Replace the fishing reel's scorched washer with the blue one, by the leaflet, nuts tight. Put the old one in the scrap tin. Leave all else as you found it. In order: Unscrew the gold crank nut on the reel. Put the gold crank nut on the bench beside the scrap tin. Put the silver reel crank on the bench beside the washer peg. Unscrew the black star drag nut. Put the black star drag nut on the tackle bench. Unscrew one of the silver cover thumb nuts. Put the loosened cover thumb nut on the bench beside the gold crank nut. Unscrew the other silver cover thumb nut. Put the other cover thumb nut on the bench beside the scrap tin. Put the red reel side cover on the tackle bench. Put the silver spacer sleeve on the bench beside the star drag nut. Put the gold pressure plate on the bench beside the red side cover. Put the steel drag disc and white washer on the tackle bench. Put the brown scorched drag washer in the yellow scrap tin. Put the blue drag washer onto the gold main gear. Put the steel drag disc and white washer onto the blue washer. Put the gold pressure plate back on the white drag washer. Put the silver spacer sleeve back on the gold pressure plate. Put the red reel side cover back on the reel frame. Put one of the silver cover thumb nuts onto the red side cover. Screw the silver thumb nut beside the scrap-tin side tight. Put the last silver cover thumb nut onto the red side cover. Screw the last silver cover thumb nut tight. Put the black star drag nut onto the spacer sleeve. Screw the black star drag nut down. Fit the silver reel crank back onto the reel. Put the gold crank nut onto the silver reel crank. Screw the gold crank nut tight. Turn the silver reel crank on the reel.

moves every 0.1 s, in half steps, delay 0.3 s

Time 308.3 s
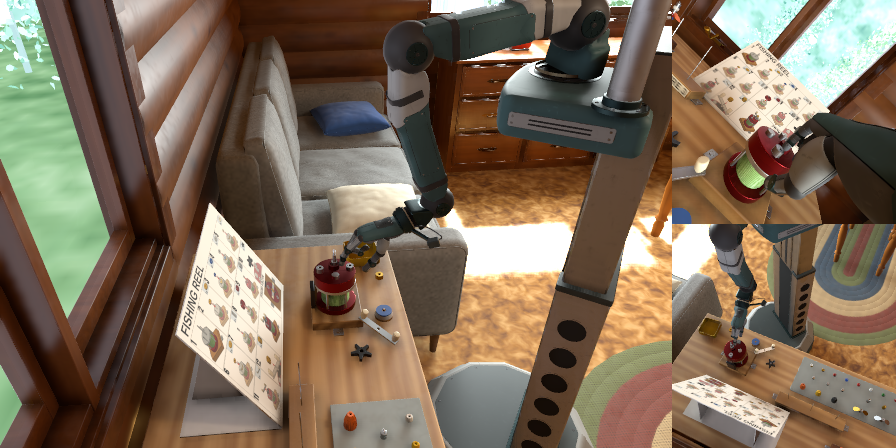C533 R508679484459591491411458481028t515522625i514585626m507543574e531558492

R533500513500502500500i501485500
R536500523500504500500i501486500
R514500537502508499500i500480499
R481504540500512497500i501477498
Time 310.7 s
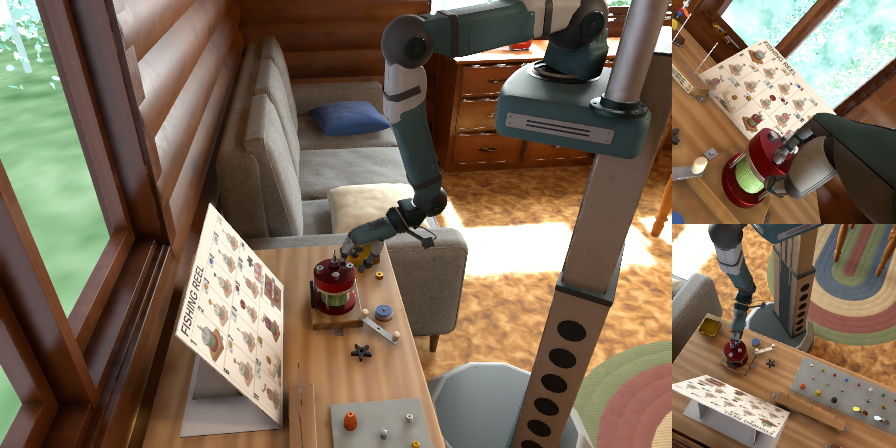C533 R505679483463593495410463475018t515521625i515565624m507543574e531553492

R495492497520484480500i497501500
R493494495515488483500i497502500
R492496493513488487500i497503500
R491496495511490489500i499505501
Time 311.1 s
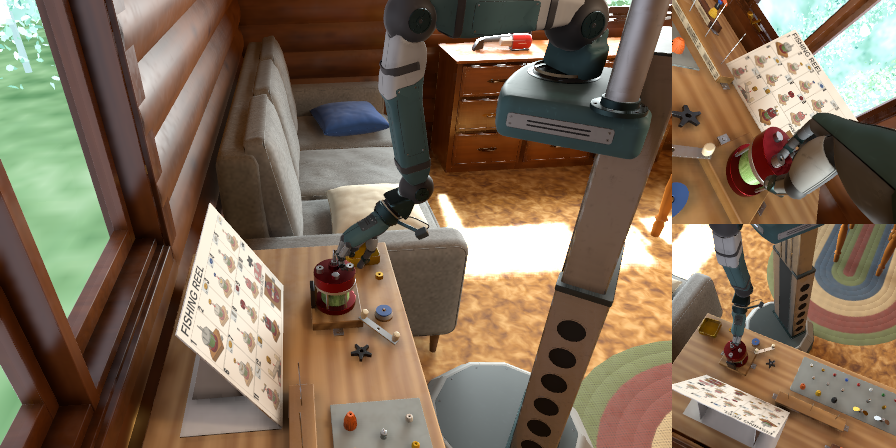C533 R504677482479597509410485459018t515522625i515565624m507543574e531542491

R493498498507494492500i500505501
R497498500
hold
hold
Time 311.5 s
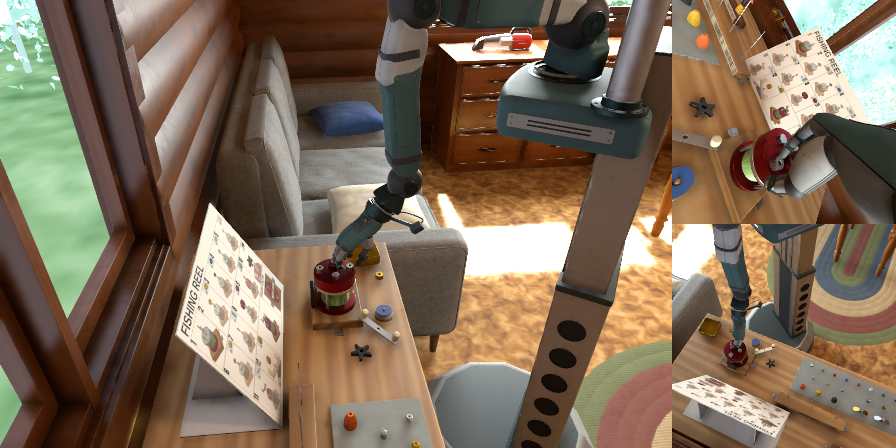C533 R503677481488598517413498451020t515522625i515569625m507543574e532537490

R504502502497504505500
R507502505490510510500
R508502507487512513500
R508502507487512513500
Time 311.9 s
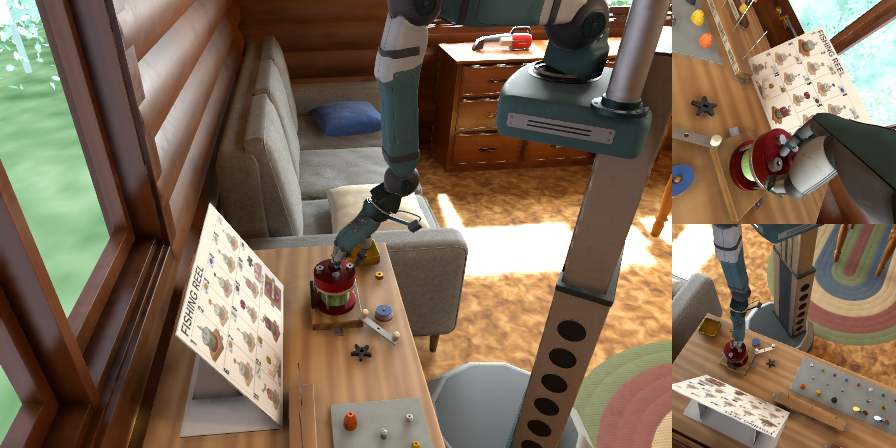C533 R503676481489598518413499450021t515522625i515572625m507543574e532536490

R509506505484514518500
R507508505479516522500
R508508507476518524500
R506510508474518525500
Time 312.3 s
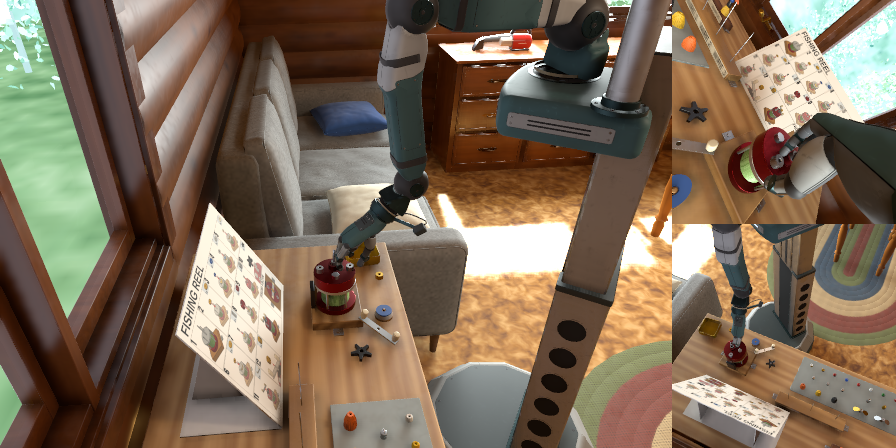C533 R504677482481598511410488458021t515522625i515572625m507543574e532539490

R514510505474514523500
R518510501478510520500
R521506494484504512500
R518504491494500505500
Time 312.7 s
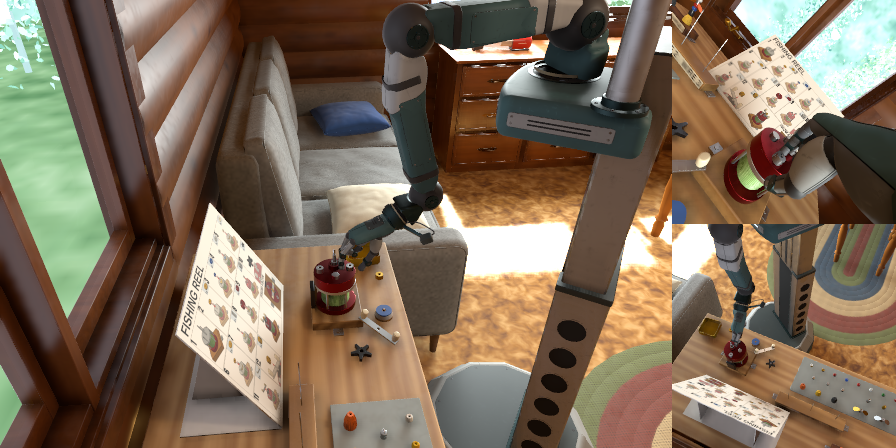C533 R505678483466594497410466473021t515522625i515572625m507543574e531550492

R521502491
R525500496500496500500i501493499
R534500499i502490499
R541498504i501487499
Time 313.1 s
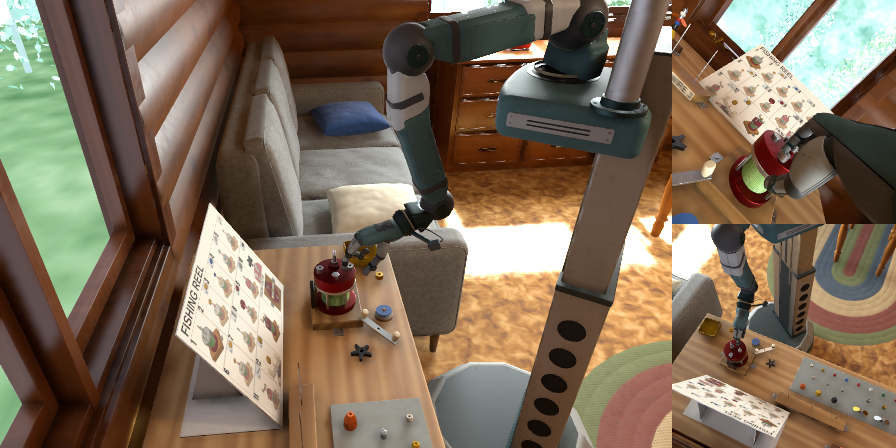C533 R508679481459591490412458479024t515522625i514578626m507543574e532558491

R534500524502504499500i500486498
R510500543501510502500i500496499
R480502543500512500500i499502500
R459500529500510500500i499504501
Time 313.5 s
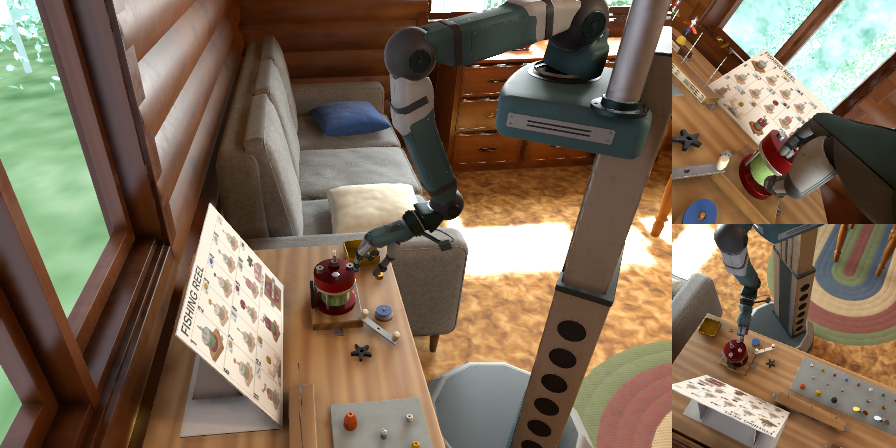C533 R515679481459591489412458478021t515521625i516571625m507543574e532560489

R452498504500504500500
R461498482500496500500
R481500472502492499500
R499500470500492500500
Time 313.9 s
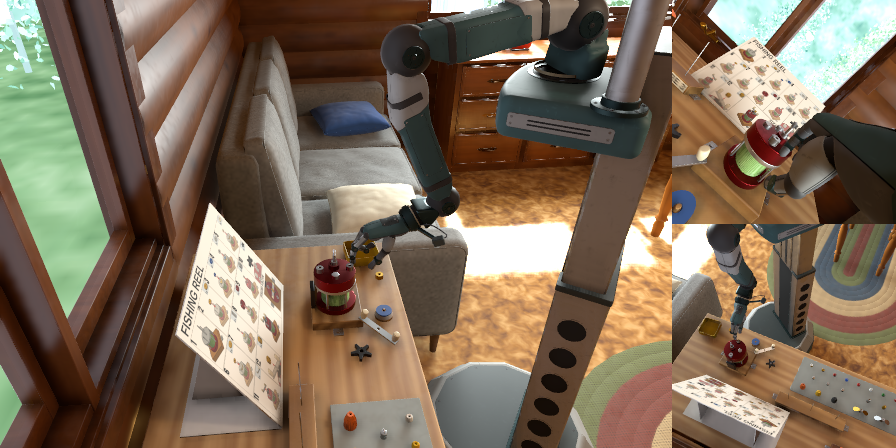C533 R510679488458591492411458484021t515522625i515571625m507543574e531560495

R513500477500494500500
R518500484500494500500
R521498488
R527498492i501494499
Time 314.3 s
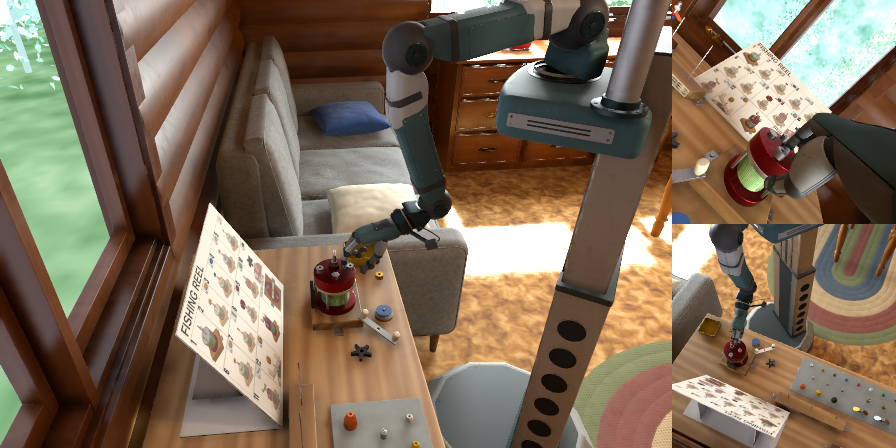C533 R507679483459591491412458480022t515522625i514574626m507543574e531558493

R536498497500498500500i502491499
R542498505500498500500i501488499
R535500526500504500500i500487498
R510500543498510501500i500496499
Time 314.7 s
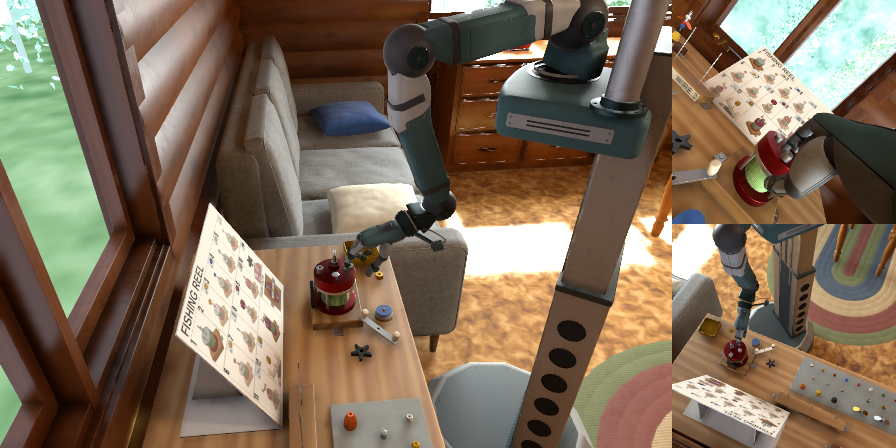C533 R510679480459591490412458478026t515522625i515581626m507543574e532559490

R482502542500512500500i499502500
R459500529500510500500i499504501
R452500504500504500500
R461500482500498500500
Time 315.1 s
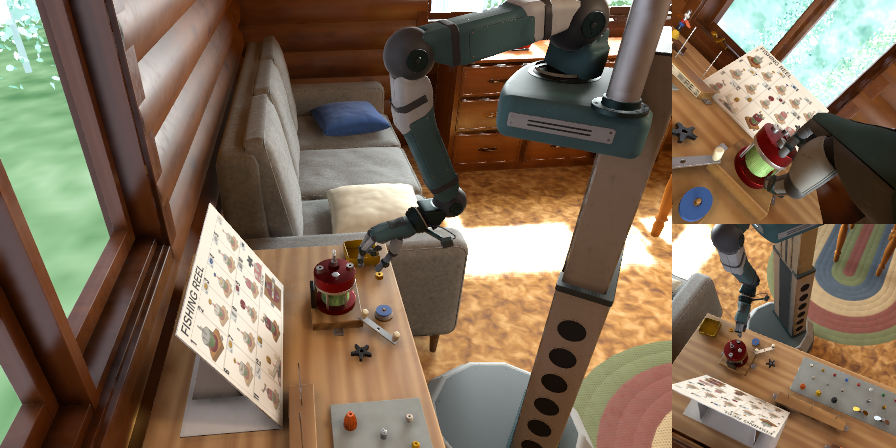C533 R515679486459591491411458482020t515521625i516569624m507543574e532560492

R481498472500494500500
R502498470500492500500
R514500476500492500500
R518500484500494500500
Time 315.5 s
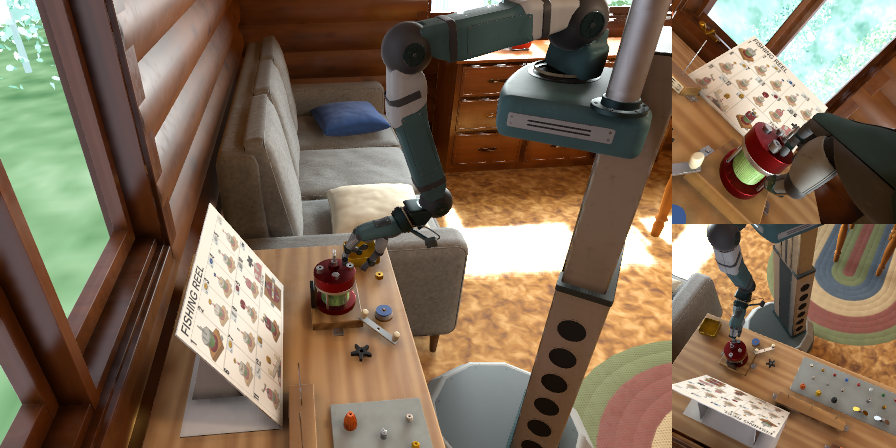C533 R506679486459591492411458483021t515522625i515572625m507543574e531558495

R520500490
R525498493500496500500i502493499
R536498497i502491499
R544498504i501488499
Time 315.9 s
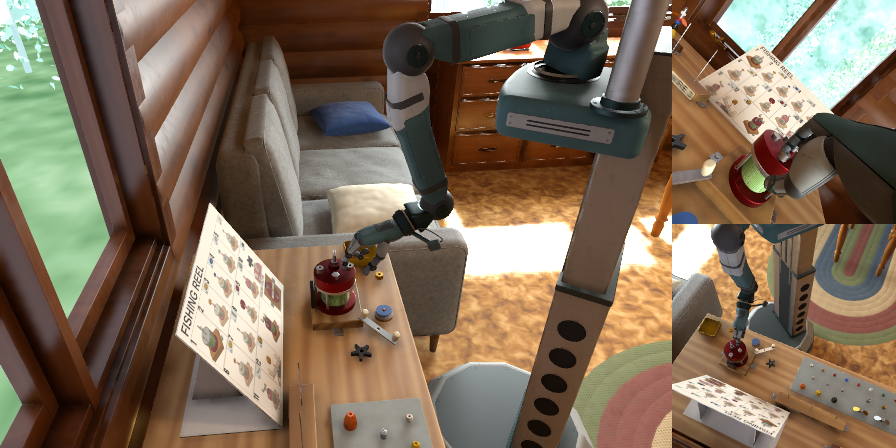C533 R508679481459591490412458479024t515522625i514578626m507543574e531558491

R534500524500504500500i500487498
R510500543500510500500i499496500
R480502543500512500500i499502501
R459500529500510500500i499504501
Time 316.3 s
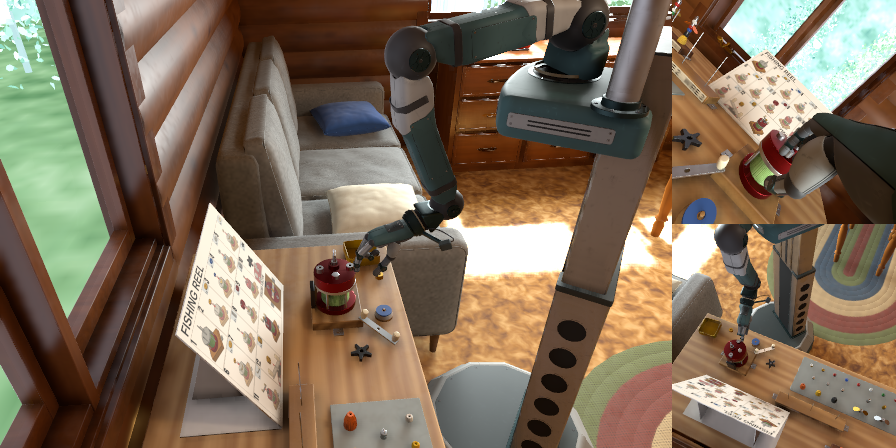C533 R515679481459591490412458478021t515521625i516571625m507543574e532559489

R452500504500504500500
R461500482500498500500
R481500472500494500500
R502498470500492500500
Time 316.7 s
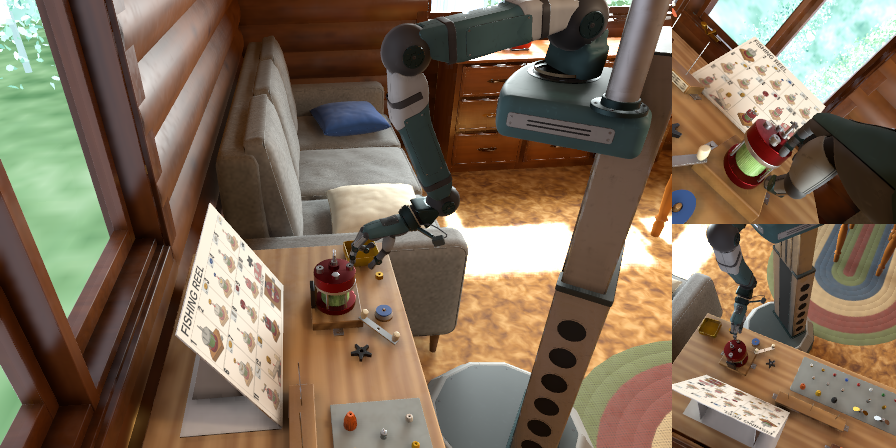C533 R510679488459591493411458484021t515522625i515571626m507543574e531559495

R514498476500492500500
R516500482
R520500490500496500500i501496499
R526498495i502494499
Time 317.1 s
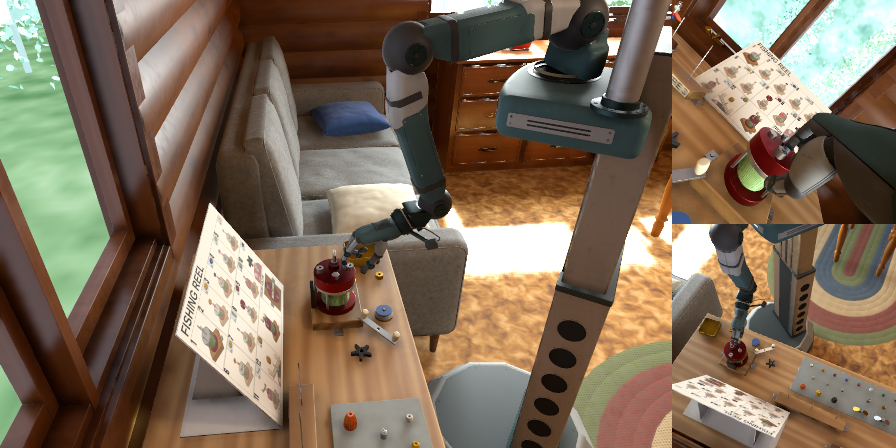C533 R507679483459591491411458480022t515522625i514574626m507543574e531558493

R536498497500496500500i502491499
R544498504i501488498
R534500524500504500500i500487498
R510500543498510501500i499497500
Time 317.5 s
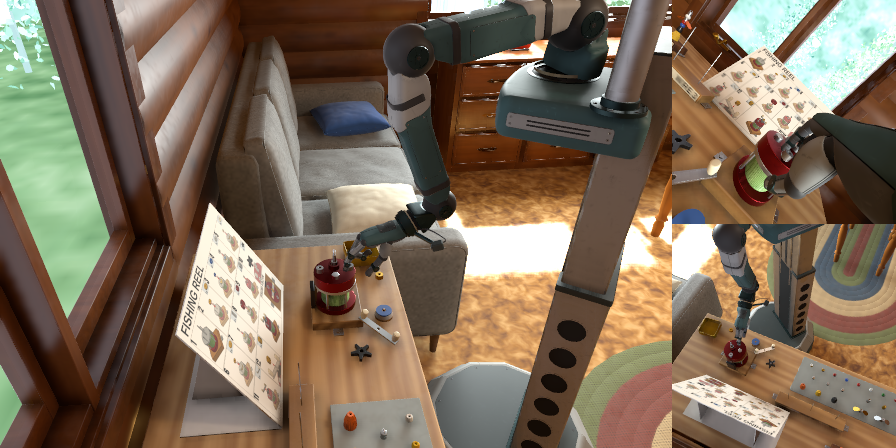C533 R510679481459591490412458478026t515521625i515581626m507543574e532558490

R479502542500512500500i499502501
R459500529500510500500i499503501
R452498504500504500500i500502500
R459498484502496499500
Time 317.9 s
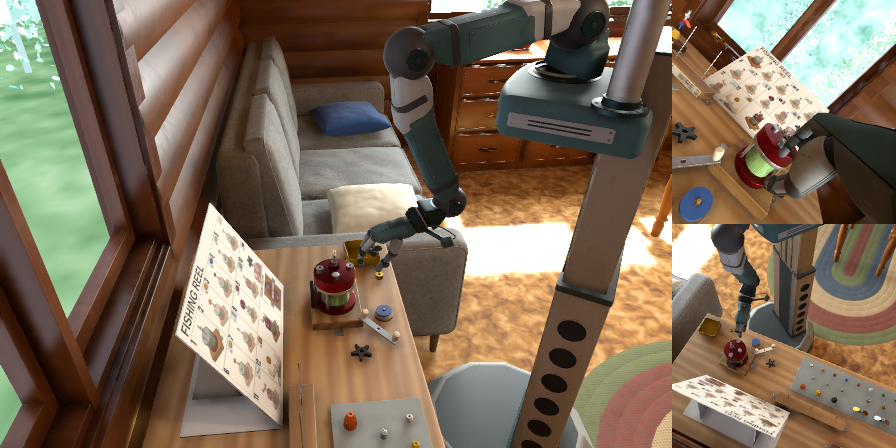C533 R515679486459591491411458482020t515521625i516569625m507543574e532560492

R471496472509490493500i500501500
R483492472519484485500
R491490479524482479500
R493488488526482477500
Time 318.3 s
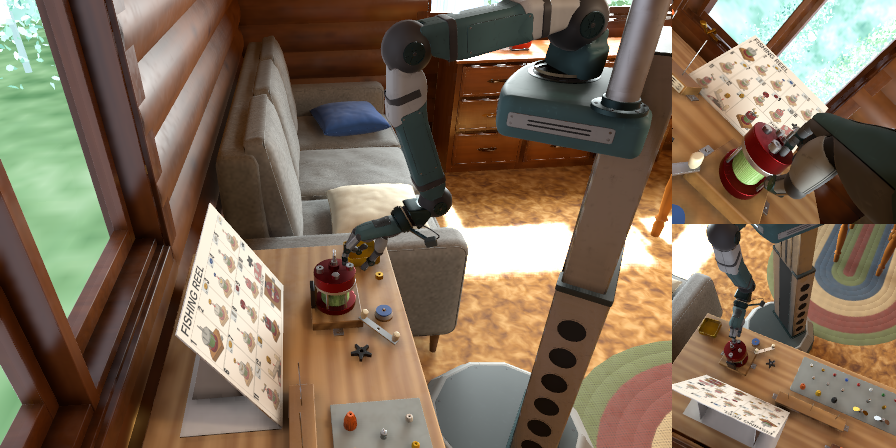C533 R506679486459591493411459482021t515522625i515572625m507543574e531558495

R494490492524482476500
R495492494524482476500
R493492495520484480500
R493494495513488485500
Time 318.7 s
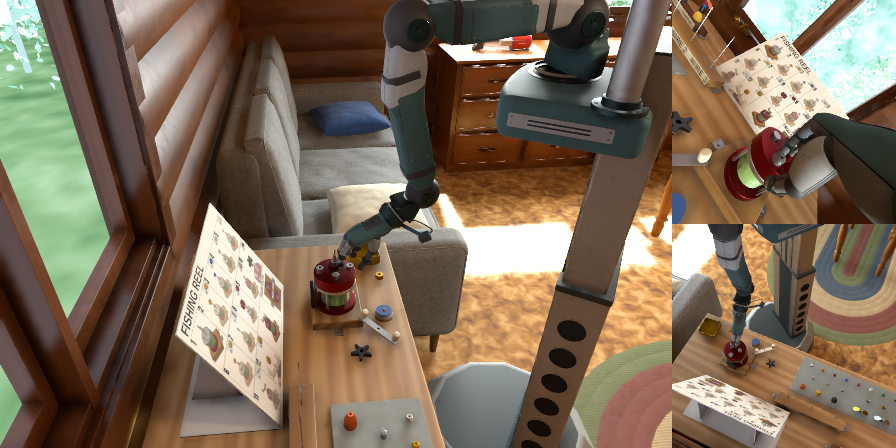C533 R505678483473596504409476465021t515522625i515572625m507543574e531547491

R495498497508494491500
hold
hold
hold
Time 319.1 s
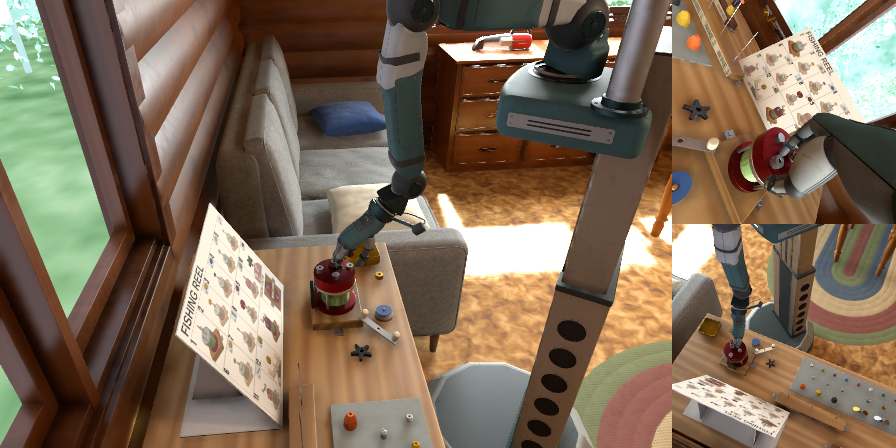C533 R504677482485598514412493454021t515522625i515572625m507543574e532539490

R499498498503496495500
R495498497508492491500
R495498497507492492500
hold
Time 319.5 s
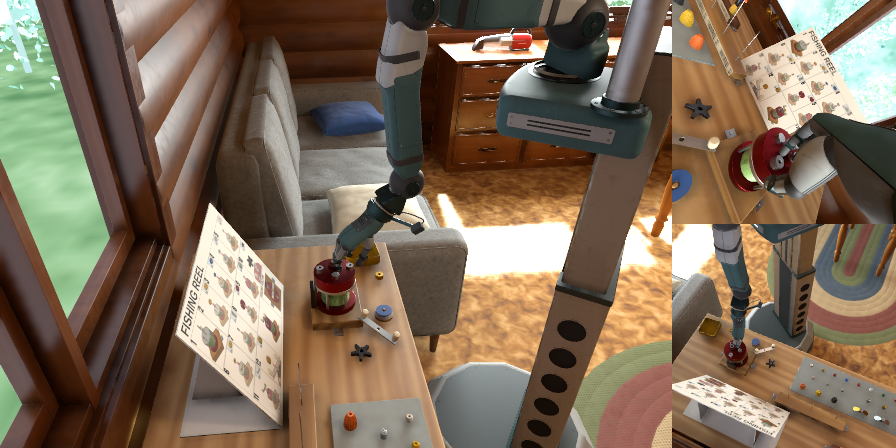C533 R504677482486598515412494453021t515522625i515572625m507543574e532538490

hold
R500500500500500500500
Rt500507500i500494500
Rt500513500i500488500
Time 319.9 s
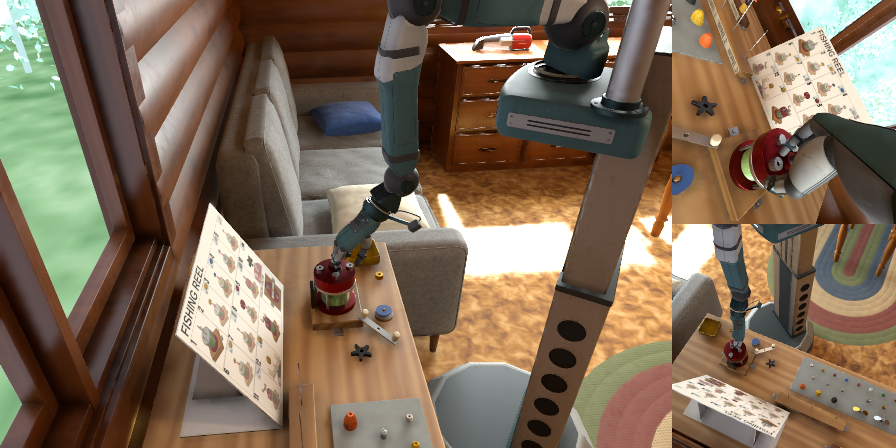C533 R503676481489598518414500450021t515522625i515572625m507543574e532536490

Rt500513500i500488500
Rt500504499i500496499
Rt501507497i501493497m500500498
Rt502512495i502490496m500500497
Rt502513496i502490497m500500497
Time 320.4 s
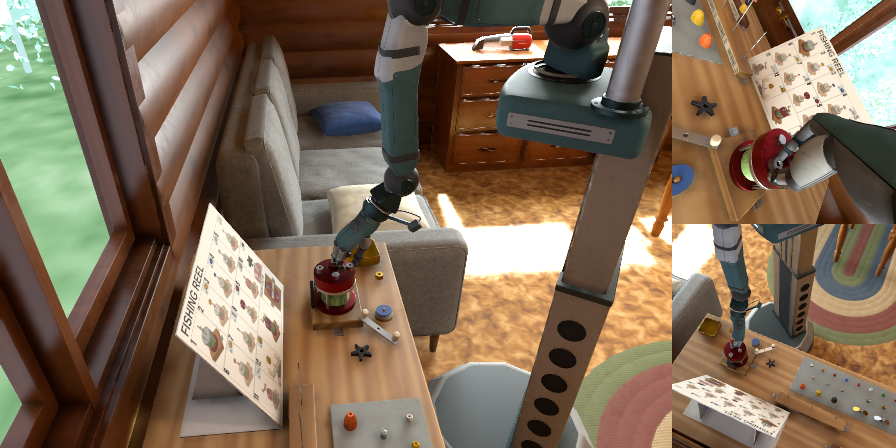C533 R503676481489598518414500450006t515532625i515562626m507543574e532536490

Rt501510497i501493498m500500497
Rt502511497i501492498m500500497
Rt502513496i501491497m500500497
Rt502514496i502490497m500500497
Rt502515495i502489496m500500497
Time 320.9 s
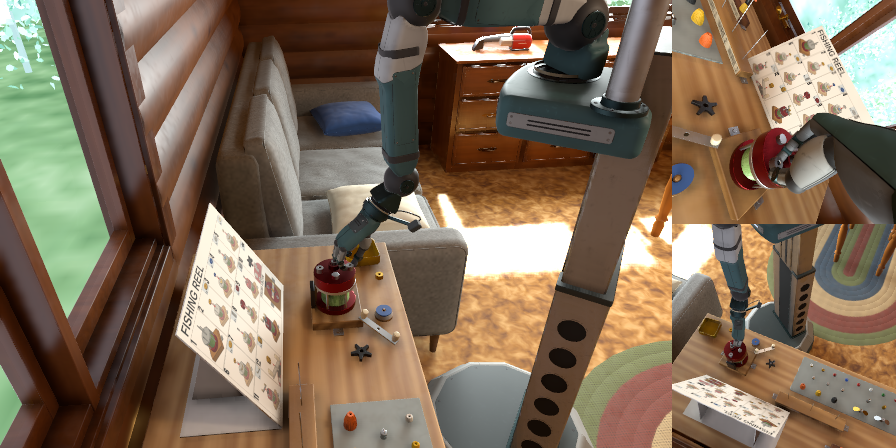C533 R503676482489598518414500450003t515533624i516559624m507544570e532536490

Rm500500497
Rm500500497
R502500499504494502500
R503498498509486505500m500501498
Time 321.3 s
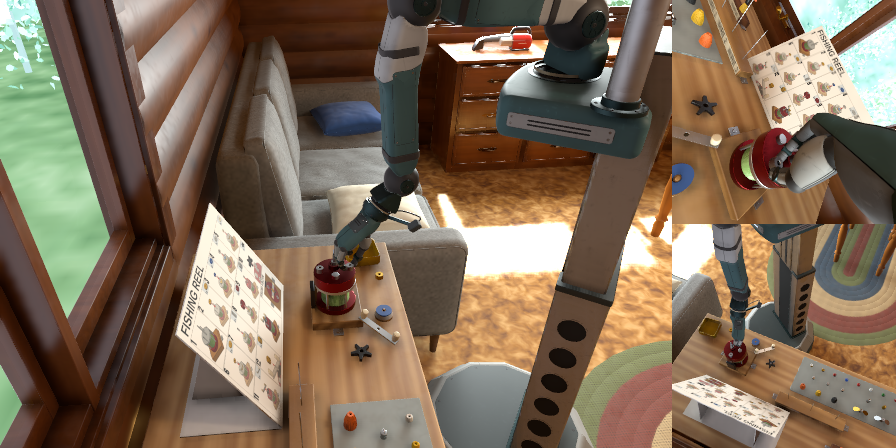C533 R503676482489598518414500450002t515534624i516558624m507544566e532536490

R502498496511482507500
R502498496511484507500
R502494499507490505500
R502492499
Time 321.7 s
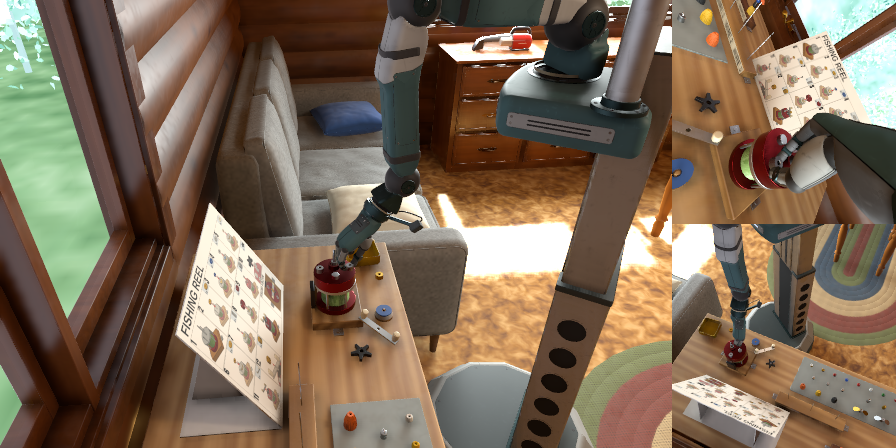C533 R503676481486597522417500444003t515534624i516559624m507545563e532536489

hold
hold
R503496498507490505500
R505498496514478512500
